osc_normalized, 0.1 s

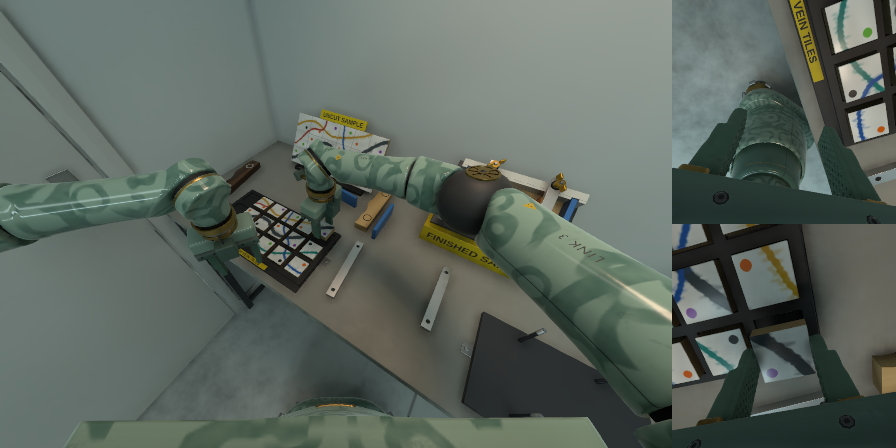R 537 33 55, -1 1 -100, 83 -56 -1, 45. L 396 207 103, -1 0 -100, 40 -92 0, 64. Base. Head 0 49. Camera 137 0 531, 65 0 -76, -1 -100 0

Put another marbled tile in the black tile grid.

[0.000, 0.000, 0.000, 0.000, 0.000, 0.000, 0.36, 0.000, 0.000, 0.000, 0.000, 0.000, 0.000, -0.16, 0.000, 0.000, 0.000, 0.000, 0.000]
